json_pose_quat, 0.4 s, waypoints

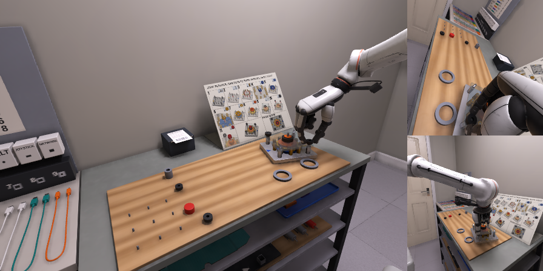R 490 -322 888, 1 3 -100, 70 71 2, 8, tips 18 46 177, 24 87 178, 10 63 98, -14 59 87, -31 57 79. Base. Camera 187 414 1257, 71 -56 -42, -65 -76 -8
{"arm": {"position": [0.490, -0.322, 0.888], "rotation": [0.002, -0.379, -0.925, -0.014], "gripper": 0.008, "thumb": [0.018, 0.046, 0.177], "index": [0.024, 0.087, 0.178], "middle": [0.010, 0.063, 0.098], "ring": [-0.014, 0.059, 0.087], "little": [-0.031, 0.057, 0.079]}, "base": [0.000, 0.000, 0.000]}

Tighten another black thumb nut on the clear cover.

{"arm": {"position": [0.490, -0.321, 0.888], "rotation": [0.002, -0.380, -0.925, -0.014], "gripper": 0.015, "thumb": [0.018, 0.041, 0.177], "index": [0.026, 0.092, 0.178]}}
